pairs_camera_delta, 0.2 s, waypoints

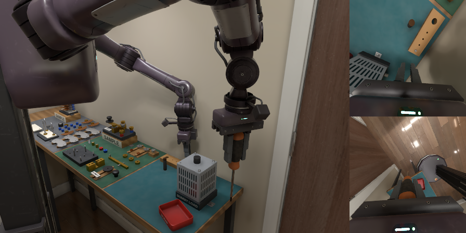R 147 96 624, 1 93 36, -94 13 -31, 29. L 56 159 1105, 8 91 40, 30 -40 87, 14. Base. Camera 647, -1 -93 -36

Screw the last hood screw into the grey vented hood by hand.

R: position x=+0 y=+0 z=+0 grip=-29 | L: position x=-3 y=+9 z=+14 rotation rx=-2.3 ry=-22.3 rz=-10.2 | base forward=+0 left=+0 turn_left=+0.0
